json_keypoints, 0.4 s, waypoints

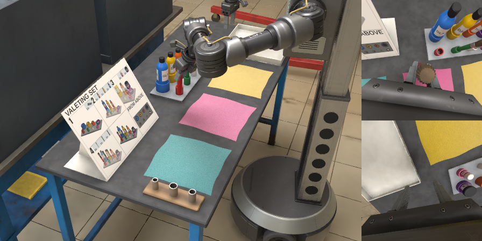R 393 -331 192, 0 0 -100, 35 94 0, 59. L 538 195 177, 37 -22 -90, -52 -85 0, 21. Base. Camera 217 1698 1110, 16 -78 -60, -98 -21 0
{"right": {"points": [392.4, -331.2, 312.0, 379.0, -368.1, 191.9, 406.2, -294.2, 192.0]}, "left": {"points": [493.9, 222.4, 284.9, 527.0, 177.8, 176.5, 548.7, 213.1, 176.6]}, "base": [0.0, 0.0, 0.000]}

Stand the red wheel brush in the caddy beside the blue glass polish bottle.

{"right": {"points": [392.3, -331.4, 312.4, 378.9, -368.2, 192.3, 406.2, -294.3, 192.5]}, "left": {"points": [517.9, 123.3, 276.2, 550.6, 79.5, 167.8, 571.0, 110.2, 167.8]}}
